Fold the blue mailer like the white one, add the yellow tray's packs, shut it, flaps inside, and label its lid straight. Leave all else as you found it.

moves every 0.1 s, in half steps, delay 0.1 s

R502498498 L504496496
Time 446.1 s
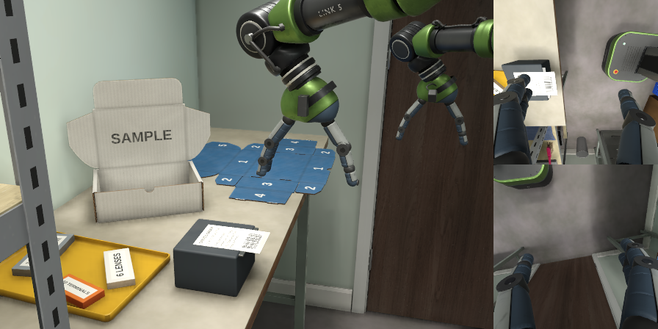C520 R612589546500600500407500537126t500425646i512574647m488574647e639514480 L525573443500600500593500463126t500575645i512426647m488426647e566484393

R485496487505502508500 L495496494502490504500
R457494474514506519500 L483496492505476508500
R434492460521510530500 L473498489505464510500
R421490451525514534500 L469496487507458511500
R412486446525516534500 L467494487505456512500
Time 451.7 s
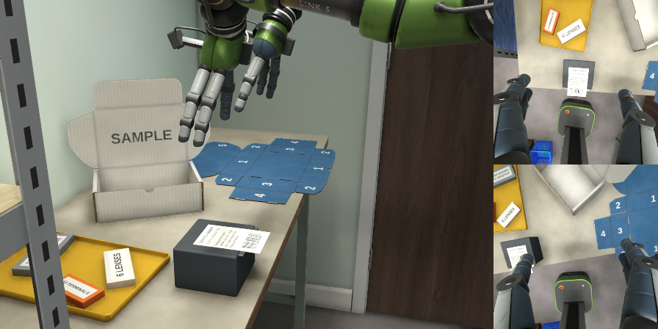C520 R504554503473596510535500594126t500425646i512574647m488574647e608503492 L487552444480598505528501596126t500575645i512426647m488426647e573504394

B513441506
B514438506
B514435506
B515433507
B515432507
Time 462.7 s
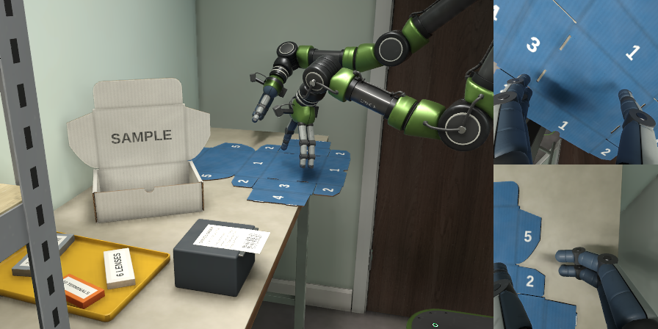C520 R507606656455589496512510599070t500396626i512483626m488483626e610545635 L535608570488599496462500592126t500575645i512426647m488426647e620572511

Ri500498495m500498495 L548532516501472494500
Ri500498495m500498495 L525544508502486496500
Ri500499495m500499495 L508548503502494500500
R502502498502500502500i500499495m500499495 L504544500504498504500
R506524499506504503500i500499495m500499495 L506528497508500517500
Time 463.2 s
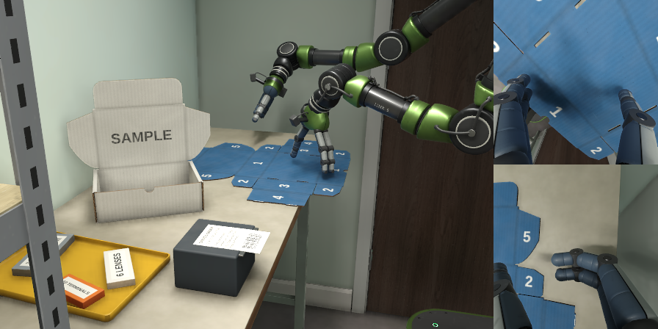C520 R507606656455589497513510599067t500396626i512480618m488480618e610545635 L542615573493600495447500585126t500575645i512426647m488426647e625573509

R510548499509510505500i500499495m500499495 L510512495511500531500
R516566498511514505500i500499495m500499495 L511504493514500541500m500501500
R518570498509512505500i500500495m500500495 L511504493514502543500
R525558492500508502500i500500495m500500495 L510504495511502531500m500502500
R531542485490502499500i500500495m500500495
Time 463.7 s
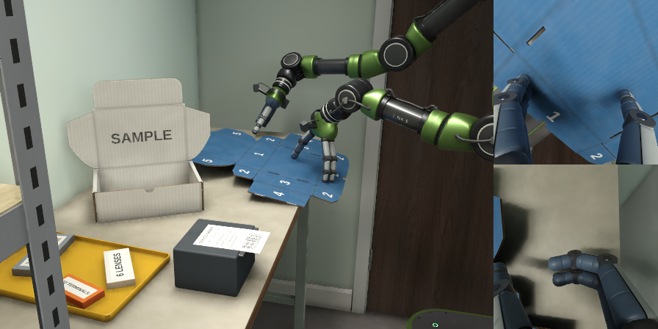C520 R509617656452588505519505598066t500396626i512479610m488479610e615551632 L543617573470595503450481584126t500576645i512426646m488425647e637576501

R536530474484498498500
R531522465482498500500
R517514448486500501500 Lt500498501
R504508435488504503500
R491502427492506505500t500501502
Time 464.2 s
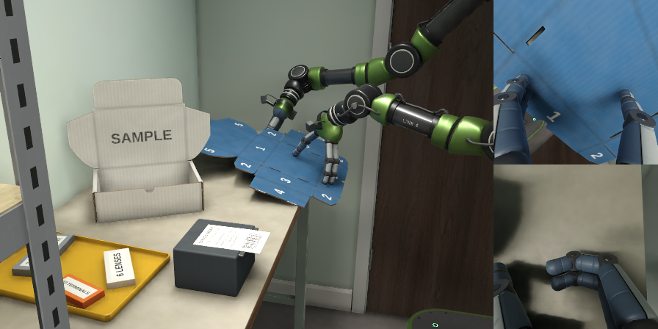C520 R515623649453588496519515597066t500396626i512479607m488479606e619555629 L544617573465594504451478584126t500576645i512425646m488425646e638576500

R489500429492508505500t500503503 Li500501501m500502501
R493500448t500504504
L502504498500500500500
R499500490t500499500m500500501 Lt500498501i500502500
Rt500496496 Lm500502501
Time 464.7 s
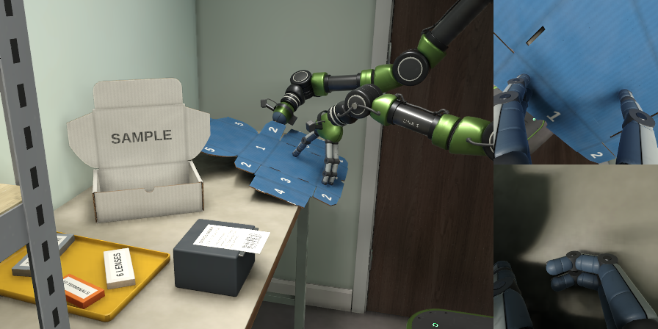C520 R513623638450587494523520595062t500400630i512479607m488479606e622558625 L544617573465594505451477584126t500576645i512426647m488426646e638576500

Rt500493492
Rt500491491
Rm500501502 L500506498497500494500m500503501
Rt500499500 L496506500490500481500t500497501
Rt500509509 L494506503485498469500
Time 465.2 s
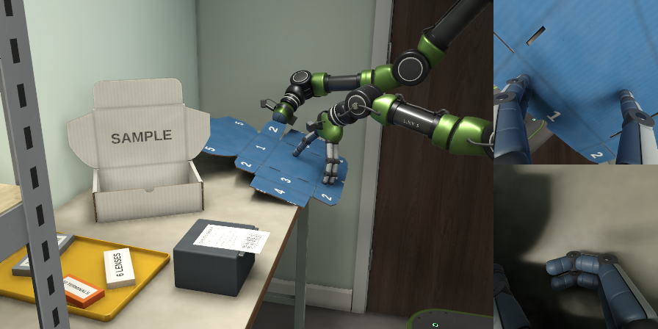C520 R513623638450587494523519595071t500391621i512479607m488479606e622558624 L544617573466594504451479584126t500576645i512426646m488426647e637576501

Rt500512512 L492506503480498462500i500501501m500502501
Rt500512511 L492506501478498460500
Rt500506505 L492508501476500460500t500497501i500499500
Rt500494495 L492510499475506470500m500500501
Rt500486488 L489512493477520490500t500497501m500499500
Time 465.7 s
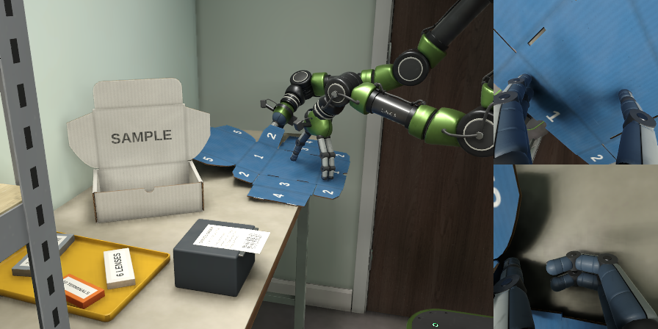C520 R513624638451587495523519596051t500411639i512479607m488478606e622558624 L542617574490599493448501585126t500575645i512427647m488428647e623573511

Rt500485488m500502504 L489514487478532506500m500499499
Rt500484486m500504506 L487516485481538514500m500499499
Rt500482484m500505508 L487516485482542518500
Rm500507509 L487516487482542520500
Rt500484485m500508509 L489516487484544520500
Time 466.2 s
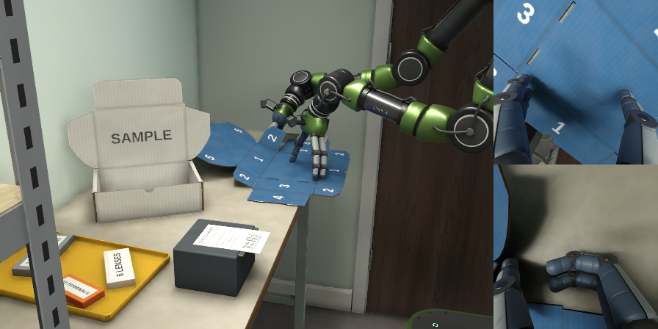C520 R513624639451587495523519595058t500404633i512479607m488477605e622558625 L538617572478597487468506595126t500576645i512426647m488426647e624573510

Rt500487487 L489516489484544520500t500496502
L487516489484544520500
L487516491486544519500
L487516493488544521500
L487516495488546521500t500495503
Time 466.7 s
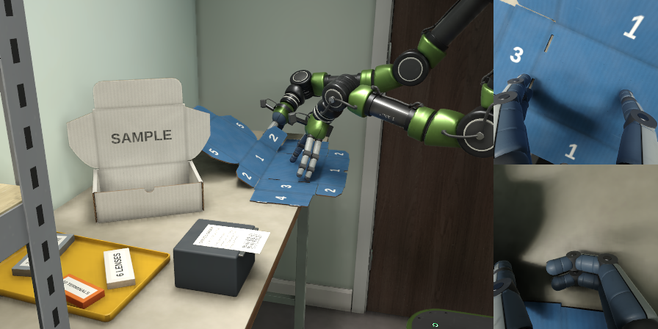C520 R513623639451587495523519595063t500399630i512479607m488479607e622558624 L534616571458590492496506600126t500576645i512426647m488426647e628574506

R499498494496496504500m500505506 L487518495490546523500t500495503
R497496492493492511500m500504506 L487518495490546523500
R495494490488488517500m500503505 L489522495496538524500t500495502
R493490489486484519500 L491530495507526527500t500495502
R498486484483480516500m500501503 L497532494511516531500
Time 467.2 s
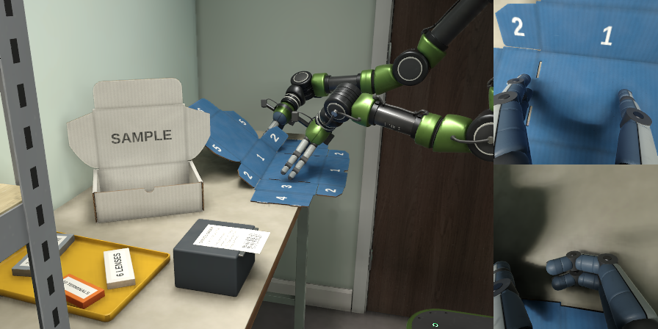C520 R513623638446584490518523595065t500398628i512479607m488480607e621558626 L529616571440580508522506597126t500575646i512426647m488426647e632575502

R510478477484476506500m500500502 L501530494507510535500
R517472472488472497500m500498498 L505528493505506536500t500496501
R519468466497466492500m500498497 L505528491505504536500m500505502
R516472460505466487500m500499497 L507526491506504538500t500497500m500506503
R516478454508468483500 L507526491506504538500m500507503
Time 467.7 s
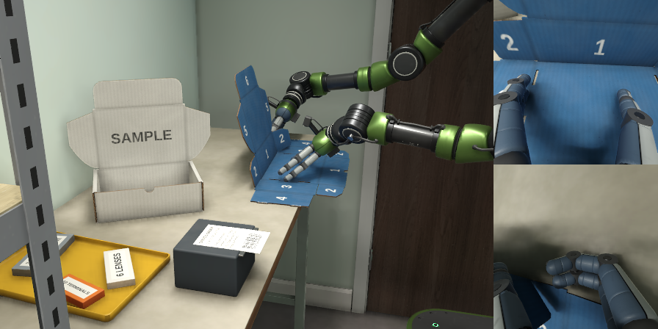C520 R515619633449582474500530595068t500394625i512479607m488479608e617554628 L529617571422559518526505597126t500574646i512426647m488422645e641576497

R519486450510476479500 L507526491506504538500t500497501m500508504
R525490449510484475500t500499499 L509524491505506536500m500509504
R535494450512492475500t500502502 L509524491501504530500m500510504
R546500455516500474500t500505505
R545504464516502480500t500506506 L505524493m500510503
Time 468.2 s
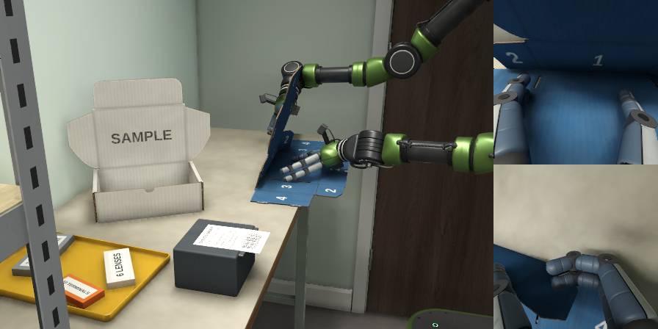C520 R519615625466591475495525597067t500396626i512479607m488479607e617555624 L530617571409534522525504597126t500576645i512426647m488424646e646576494

R536508474513500487500t500506506
hold
Rt500501501 Lt500495503
Rt500495496 Lt500494503
Rt500491491
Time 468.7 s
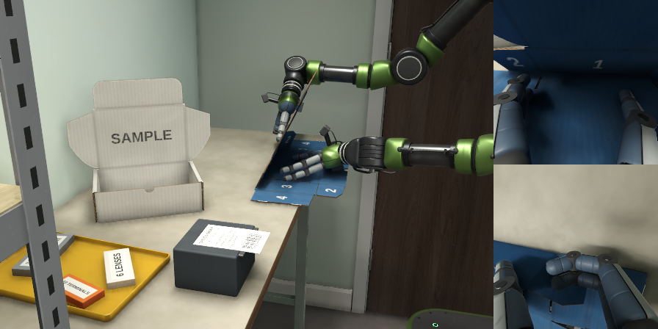C520 R523614622472594478502523597062t500401631i512479607m488479607e619557622 L530616571408532523525503597126t500576645i512426647m488427647e646576494

R511516493510490501500t500489489 Lm500505502
R501514510505498493500
R493512529501510486500 Lt500494502
R493514549496522484500 L506526495490502499500
R498520562493530487500 L504524496492502497500m500505502
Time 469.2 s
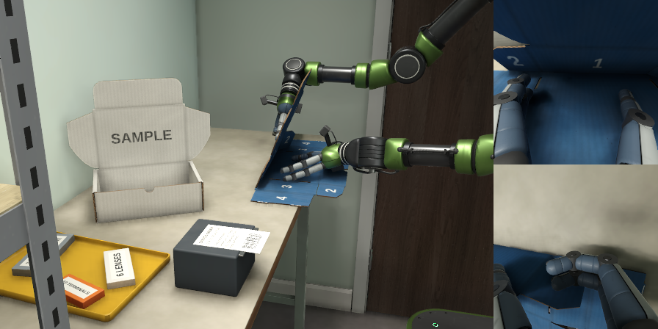C520 R522617625477595479510524597071t500391621i512479607m488479607e616554624 L530617570408532523525505597126t500576645i512426647m488427647e646576494

R505524570493534493500t500502503 L502520498492502483500t500494502m500504502
R505522572495536494500t500508509 L500516498491500469500
R499514572500534496500t500512512 L498516498490498459500t500495502
R493508569504530498500t500513512 L496516496488496455500m500505502
R491502551504520500500 L494516497487496453500t500497502
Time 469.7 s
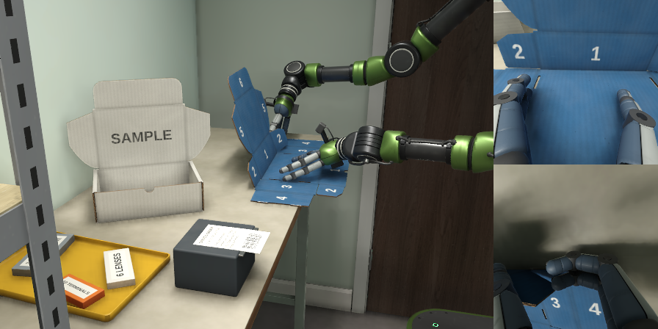C520 R522621640478596481536526590063t500399629i512479607m488479607e616552630 L530617571414547521527506596126t500573646i512426647m488426647e643576496

Rt500498499 L494516497487496453500
Rt500493494 L494518497487494453500t500497501
Rt500492493 L494518497490494457500
R500500500 L498518496491494469500t500497501
Lt500497501
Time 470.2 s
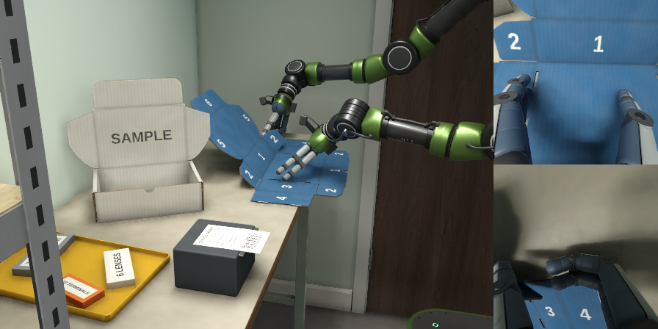C520 R521621645477596484541525588065t500397628i512479607m488479607e616552631 L528617571433573515528505596126t500574646i512426647m488426647e634576501

hold
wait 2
Lm500504501
Lt500497501
R498500498
L504520496
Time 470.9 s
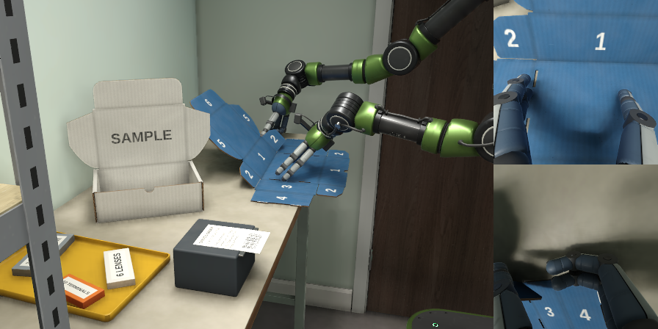C520 R521621645477596484541525588066t500396626i512479607m488479607e616552631 L528617571436575514527505596126t500575645i512426647m488426647e633575502

L504520496500498496500t500497502
R500500498
hold
hold
R521500506514496495500
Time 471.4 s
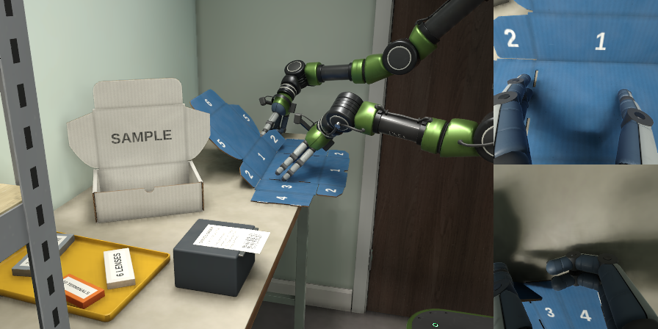C520 R521621645477596484541525588066t500396626i512479607m488479607e615551631 L528617571436575515528505596126t500575646i512426647m488426647e633575502

R541498512525492492500 Lt500497501
R553478509535494489500
R552454499537498490500
R548438481539502490500 Lm500503502
R543436466539504490500
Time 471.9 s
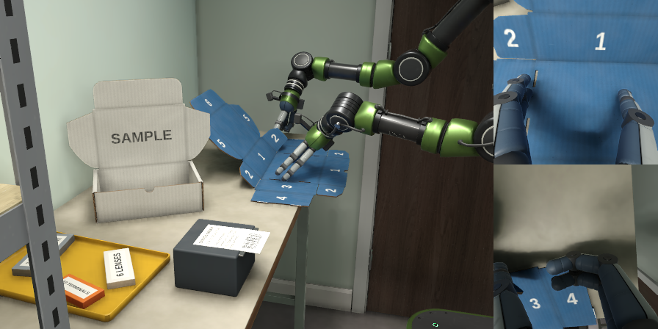C520 R530615647483598506540501592066t500396627i512479607m488479607e625561624 L528617571436575515528505596126t500575646i512426647m488426647e633575502

R536438452539506490500t500501501 Lt500498501
R527444441541506490500 Lm500503501
R515452430539506492500t500502502
R505464423538506494500t500501501 Lt500498500
R491488423526504500500t500499499
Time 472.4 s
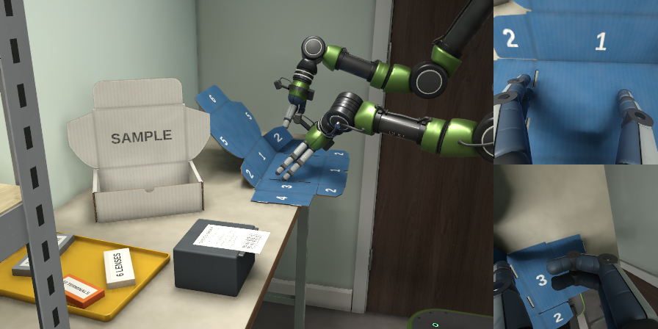C520 R536604635490593535543472586063t500399630i512479607m488479607e631566612 L528617571436575514527505596126t500575646i512426647m488427647e633575502

R481510429516502504500t500496496 L504522496499498494500
R475528444505500508500t500493493 L502520496496498482500
R472538460497500508500t500492492 L498520496495496470500m500503500
R471542473491500509500t500495495 L496522496492496461500
R476538480489500507500t500500501 L496522496492496457500
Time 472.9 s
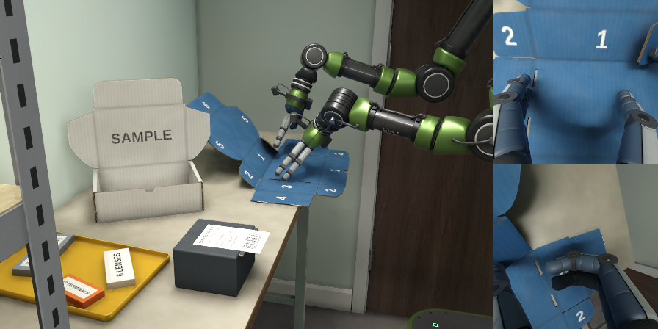C520 R531609624487591540546470584070t500392623i512479607m488479607e631567607 L527617571446583512527504596126t500575645i512426647m488426646e627574505

R502504484492500499500t500505506 L496522496492496455500
R531466487497502492500t500509509 L496522496492496455500t500497502m500503502
R559440486493506491500t500509509 L496524496492496455500
R577434485485512491500 L496524496492496457500
R591444481475518494500t500499500 L496524496492496457500
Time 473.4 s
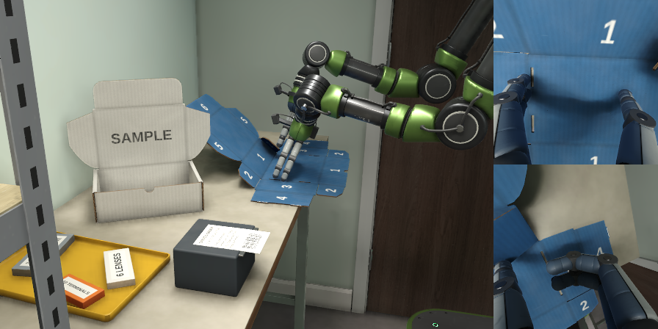C520 R538603620490594534547474584060t500402632i512479607m488479607e634568607 L526617572474596505528502596126t500576645i512426647m488425646e612569512

R598458477470524497500t500494495 L496524496492496459500
R609486467468524501500 L498524496495496470500m500505503
R617512459470522505500t500496496 L501522494
R620528452473522507500t500498498
R620534450474522506500 Lm500506503
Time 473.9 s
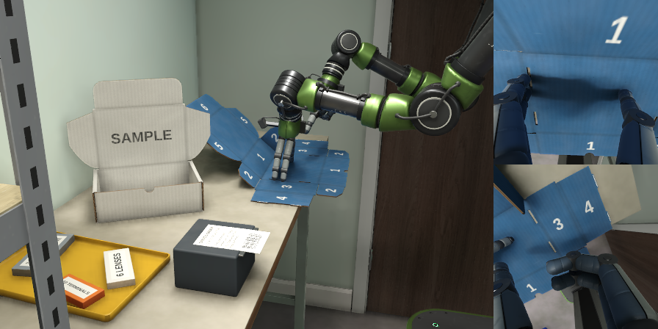C520 R561600613492599514561494579066t500397627i512479607m488479607e656575605 L525617572492600502528501596126t500575645i512426647m488424646e602564516

R620536450474520506500
R618542451474520506500 Lm500507502
R606558454473518509500
R592576455471518511500 Lt500496502
R578592458471518513500
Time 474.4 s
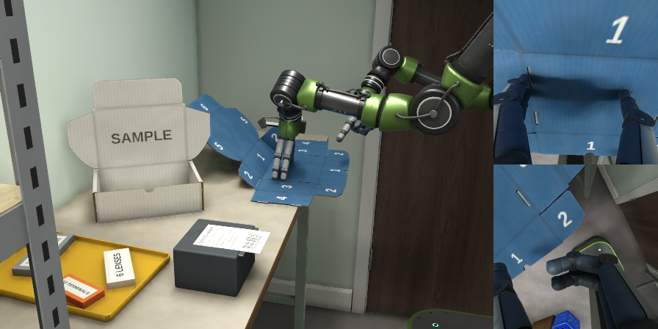C520 R585611602487599495572513569066t500396626i512479607m488479607e688575599 L525618572492600502527501596126t500576645i512426647m488425646e602564516

R569602461471516515500 Lm500508503
R547608469476516520500
R524608476480516524500
R498602484484516526500
R479590492488514525500
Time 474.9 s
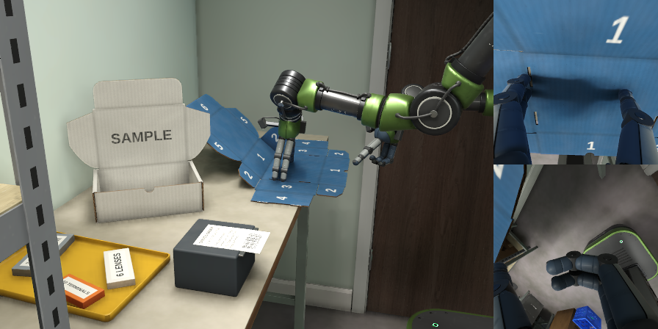C520 R594634595471594480575535556066t500396626i512479607m488479607e704570593 L525617572492600502528501596126t500576646i512426647m488425646e602564516

R454564502492510519500 Lt500495501m500509503
R440536508493506513500
R451514509
R472504505 Lt500495502m500510504
R492500501500500502500
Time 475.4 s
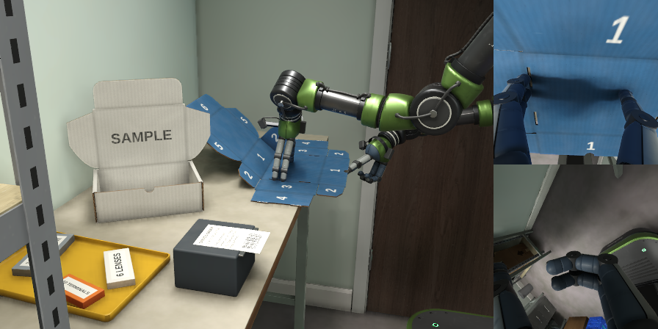C520 R585642596461589477574545550066t500396626i512479607m488479607e698572595 L525618572492600501527501596126t500576645i512426647m488424646e602564516

Li500501500
Lm500511504
hold
R498486502502496496500 Lt500494503
R497460508505488487500 Lm500511504
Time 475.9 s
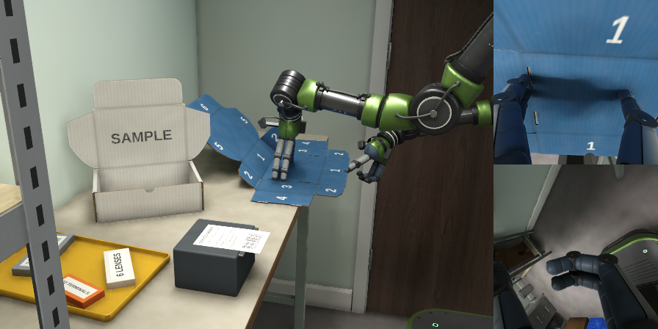C520 R584642596461589477574545551066t500396626i512479607m488479607e698572595 L525618572492600501527501596126t500576645i512426646m488425646e602564516

R493436515510482481500 Lm500512504
R494422519512478479500t500501501
R490418521518480476500t500501501
R484418522524482476500
R476418522530486477500 Li500500501m500512505
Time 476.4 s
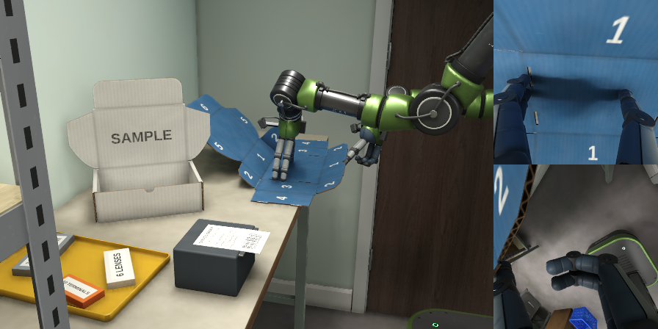C520 R583627600478596483571527565062t500401631i512479607m488479607e691574597 L525618572492600501527501596126t500576645i512426646m488425646e602564516

R470422523534486481500t500495496 Lt500493503m500513505
R460426522535486483500t500492493
R450434521533484487500t500490491
R440442522531484489500t500490490
R430454523527482491500 Lm500514504
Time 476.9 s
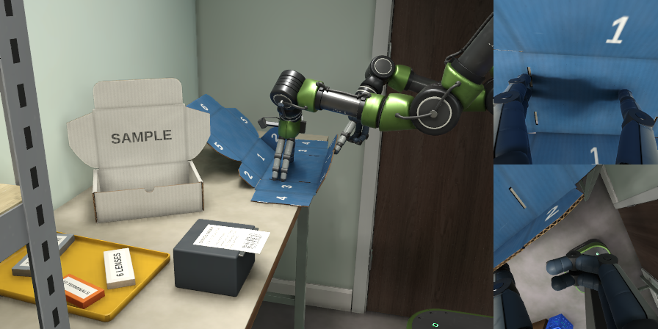C520 R576613605491599507564500577066t500397627i512479607m488479607e675576602 L525617572492600501527501596126t500575646i512426647m488425646e602564516

R426466523523482492500 Li500500499
R424478523519484490500
R430492521515486491500
R435502516511488493500t500501501
R451508513t500506507 Lm500515505
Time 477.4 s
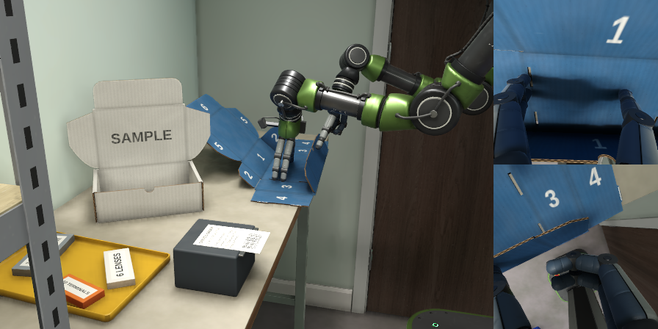C520 R561609610496598520552485584071t500391621i512479607m488479607e655575604 L525617572492600501527501596126t500576645i512426646m488425646e602564516

R471506507504498498500t500511511
R504502500498502502500t500511511 Lt500492503
R537496492492502505500t500513512
R568502492487502509500 Lm500515505
R584510496485502511500t500503503
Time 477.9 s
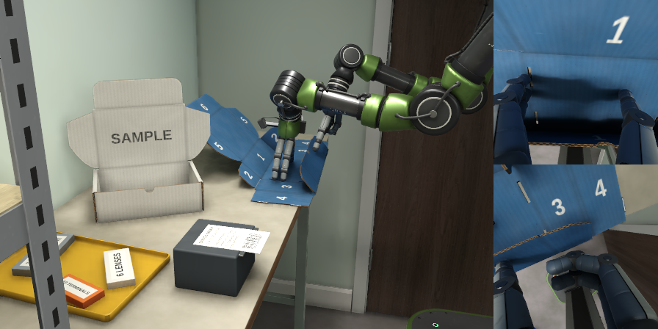C520 R563609610493598516551489586058t500404633i512479607m488479607e658575604 L525617572492600501527501596126t500576645i512426646m488425646e602564516

R589522510485502513500t500493494 Lm500516505
R587530530489502513500t500487488
R573530553495502511500t500488489
R555522575499500508500t500495496
R539514589503500506500t500501501 Lm500517505
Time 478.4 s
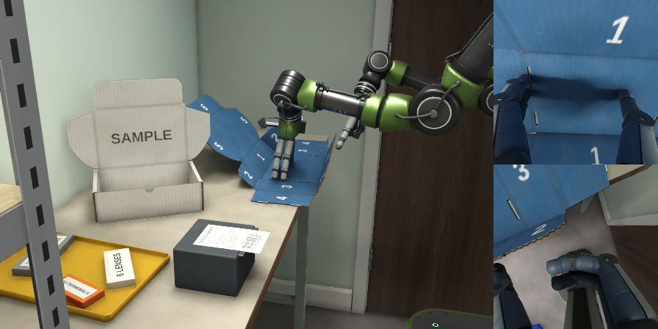C520 R580614618484598509552500586069t500393623i512479607m488479607e677576600 L525617572492600502527501596126t500575645i512426646m488425646e602564516

R531508597502500504500
R524506580502500504500t500502502
R515504549 Lm500517506
hold
R500500504 Lm500518506
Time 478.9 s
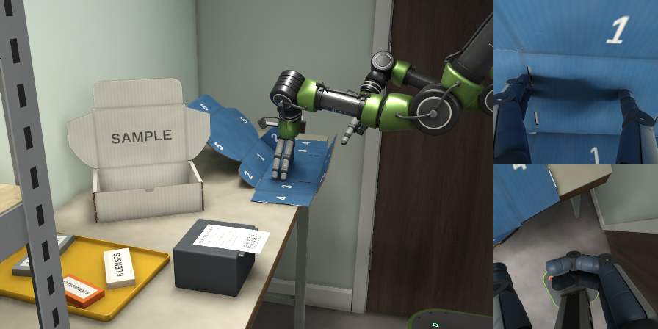C520 R585615632481598510552501586066t500396626i512479607m488479607e677576599 L525617572492600501527501596126t500575645i512426646m488425646e602564516

Lt500492502
hold
R496500500
R473498511502500498500 Lt500491503
R448496521505498493500 Lm500519505
R428484525509494489500
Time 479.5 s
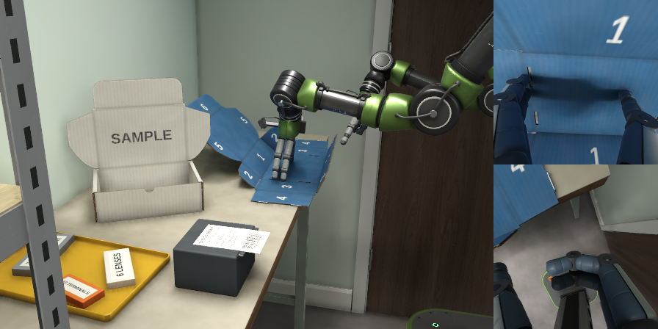C520 R582615634482598511552500586066t500396626i512479607m488479607e673576602 L525618572492600501527501596126t500575645i512426646m488425646e602564516

R422472520513492485500 Lt500491504
R420462504518490480500t500501501
R420460488522488478500t500502502
R427462467522486478500t500503503 Lt500491504m500520506
R433470450522484478500t500503503
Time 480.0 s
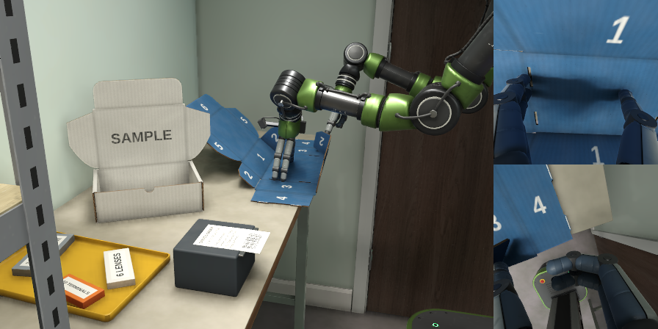C520 R566609636494597522544483588064t500398628i512479607m488479607e652574609 L525618572492600501527501596126t500575645i512426646m488425646e602564516

R446482435516480480500t500501501
R459498426510478483500t500497498
R481514429503478488500t500492493
R500524438495482494500t500489489
R515530450492486499500 Lt500490504m500520506
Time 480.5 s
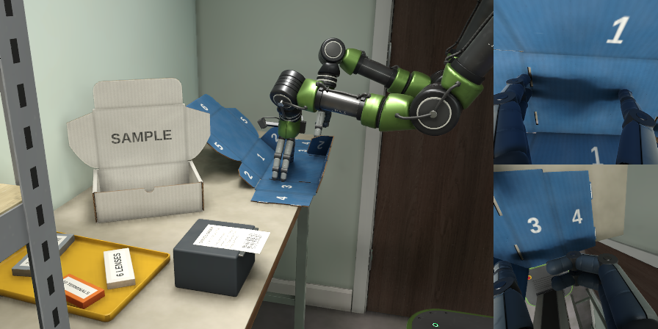C520 R557608622503595531527470591065t500397627i512479607m488479607e642571607 L525617572492600501527501596126t500576645i512426646m488425646e602564516

R520526460490492501500
R506498481486500503500 Lm500521506
R488464501482506506500t500500501
R487446513476514506500t500505506
R500442518473518507500t500511511
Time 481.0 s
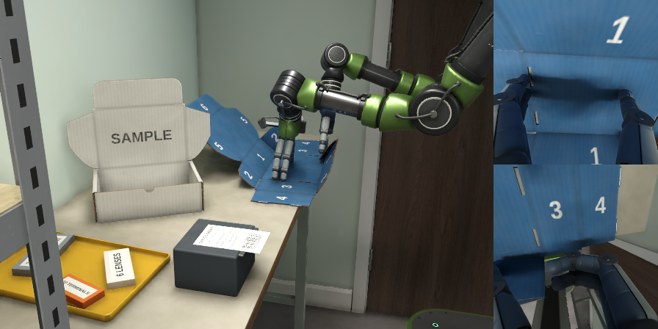C520 R558607617500598521526479594072t500391621i512479607m488479607e644572608 L525617572492600501527501596126t500575646i512426646m488425646e602564516

R512446517469522507500t500506506
R517452514471520507500t500501501
R515468509478514506500
hold
Lm500522507
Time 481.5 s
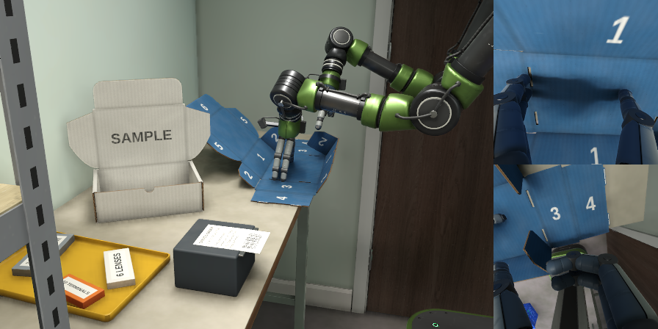C520 R560598619497600502539500592066t500396627i512479607m488479607e646572611 L525617572492600501527501596126t500575646i512426646m488425646e602564516

hold
R498500500
Lt500490503
Lm500522506
hold
